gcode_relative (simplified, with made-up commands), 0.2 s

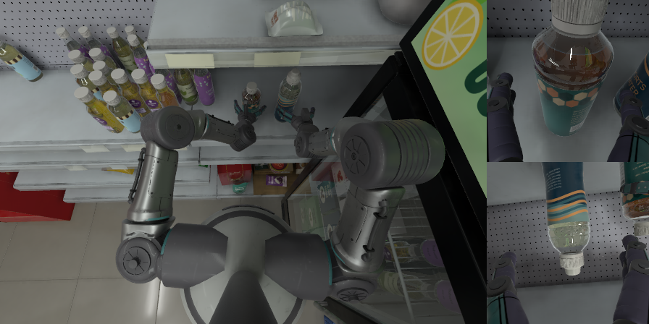R 428 -121 178, 90 10 -42, -10 100 2, 83, tips 0 -50 96, 8 49 97, -8 49 97. L 487 19 107, 94 -7 -35, -8 -100 0, 83, tips 0 50 96, 8 -50 97, -8 -50 97. Camera 38 5 683, 39 3 -92, 8 -100 0

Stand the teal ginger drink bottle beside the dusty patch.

T2 G91 G1 X-27.2 Y2.3 Z9.8
